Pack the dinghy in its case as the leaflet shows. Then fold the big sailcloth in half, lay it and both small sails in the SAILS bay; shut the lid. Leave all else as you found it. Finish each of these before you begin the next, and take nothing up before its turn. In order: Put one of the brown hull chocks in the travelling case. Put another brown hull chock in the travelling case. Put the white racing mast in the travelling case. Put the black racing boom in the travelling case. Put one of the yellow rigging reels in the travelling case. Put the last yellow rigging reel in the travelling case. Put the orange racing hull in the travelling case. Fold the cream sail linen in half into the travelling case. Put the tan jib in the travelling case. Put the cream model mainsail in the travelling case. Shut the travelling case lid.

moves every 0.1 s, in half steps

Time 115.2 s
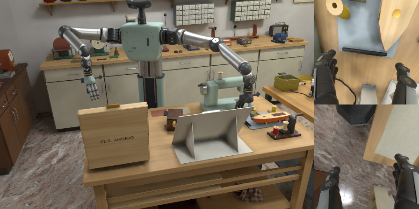C525 R371686699500600500553500415126t500425645i523574647m500574647r477574647e328582751 L635708649500600502526502404126t500580642i523421644m500421644r477421644e593605702

L498498500
hold
L499496504i500499500r500499500
Lt500499501i500495498m500501501r500494498
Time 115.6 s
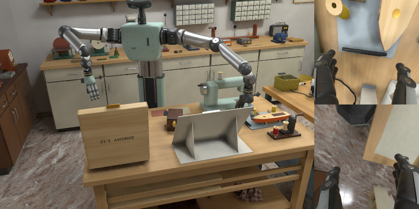C525 R371686699500600500553500415126t500425645i523574647m500574647r477574647e328582751 L635708649500600502526502404126t500581642i523420643m500420643r477421643e593605702

Lt500497502i500489495m500503502r500490495
Lt500495503i500483490m500505503r500485491
Li500482488r500483489
Lm500503502r500486490
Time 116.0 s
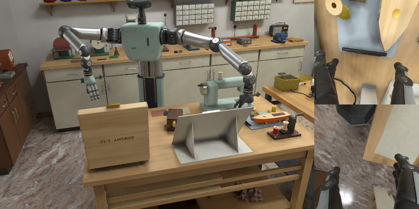C525 R371686699500600500553500415126t500425645i523574647m500574647r477574647e328582751 L635708649500600502526502404126t500577644i523402633m500425646r477403634e593605702

Lt500498501i500493494
hold
Lm500501500r500497497
L498494502t500497500m500503500r500497497
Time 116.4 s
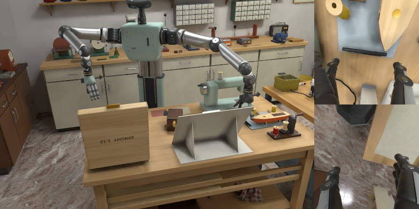C525 R371686699500600500553500415126t500425645i523574647m500574647r477574647e328582751 L635708649500600502526502404126t500576645i523398629m500426647r477400632e593605702

L498486502t500494500m500506500r500497497
L499478504t500491500m500509500
L497474505498498500500t500490500m500510500
L497476505500490500500t500490500m500511500
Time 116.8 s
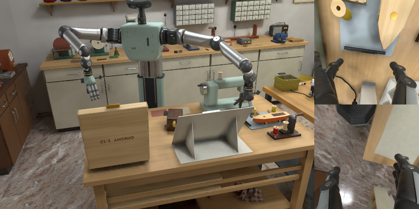C525 R371686699500600500553500415126t500425645i523574647m500574647r477574647e328582751 L635704649499600501528501404111t500566645i523398629m500437647r477401632e594603704

L499482504500470500500t500491500m500511500
L498490502500454500500t500493500m500511500
L499494506500450500500t500494499m500511499
L499494506500448500500t500494499m500511499
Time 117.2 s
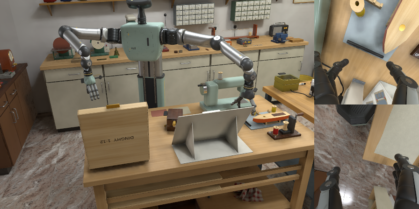C525 R371686699500600500553500415126t500425645i523574647m500574647r477574647e328582751 L635702650499600501558502419089t500557645i523397629m500450647r477401632e595603705

L499494506500448502500t500493499m500511495
L499494504498448502500t500492500m500511491
L499496506500448500500t500491500m500511487
L499496506500446500500t500491497m500510488
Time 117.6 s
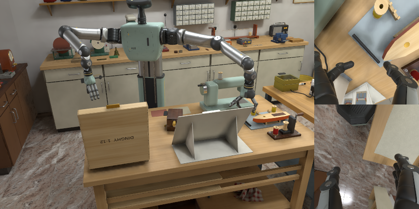C525 R371686699500600500553500415126t500425645i523574647m500574647r477574647e328582751 L635701650498600500586502449066t500549645i523397629m500465636r477401632e596604706

L499498504500446502500t500491494m500510492
L499500506500448502500t500491491m500510496
L497502505500448502500t500491489m500510499
L499504506500448502500t500490489m500505500
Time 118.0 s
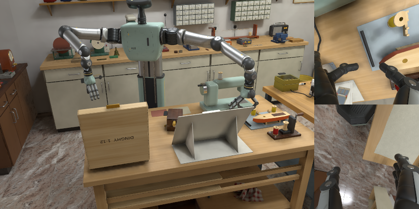C525 R371686699500600500553500415126t500425645i523574647m500574647r477574647e328582751 L636702651497600499599503487043t500537635i523397629m500477630r477401632e596605707

L499504504500448502500t500490492m500505500
L499506504500452502500t500492495m500504500
L497510505500464502500t500493499
L497512505500478500500t500494500
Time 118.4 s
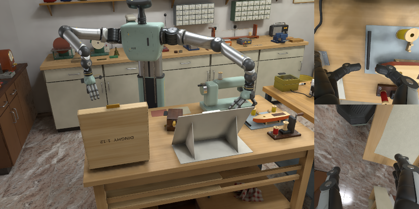C525 R371686699500600500553500415126t500425645i523574647m500574647r477574647e328582751 L636705651496600499598505519029t500528628i523397629m500481630r477401632e596606707

L499514504500490500500t500493501
L499516504t500495500
L498516502t500496500
L498516502t500501500m500501500
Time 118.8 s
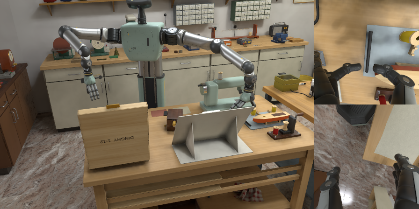C525 R371686699500600500553500415126t500425645i523574647m500574647r477574647e328582751 L636709651496600499598505521023t500522629i523397629m500481630r477401632e595609706

L499516504t500499499i500502502m500505498r500498498
L497516505t500499500i500499500m500500501r500496497
L496514503t500498499i500500501m500502499
L498512502t500498500i500500499m500498501
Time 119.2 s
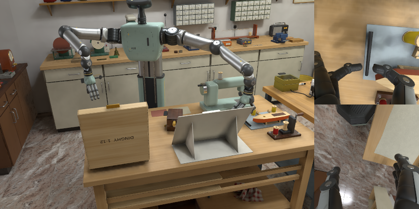C525 R371686699500600500553500415126t500425645i523574647m500574647r477574647e328582751 L636713651496600499598505521021t500522629i523398630m500483630r477399630e594611705

hold
L498500502i500499499
hold
hold
L500520500e486514482
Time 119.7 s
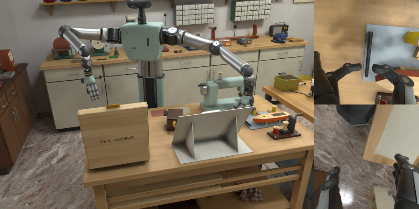C525 R371686699500600500553500415126t500425645i523574647m500574647r477574647e328582751 L636713651496600499598504521021t500521629i523397629m500482630r477397629e593612705

L500540500
L498542498500498500500
L500534502
L498530502
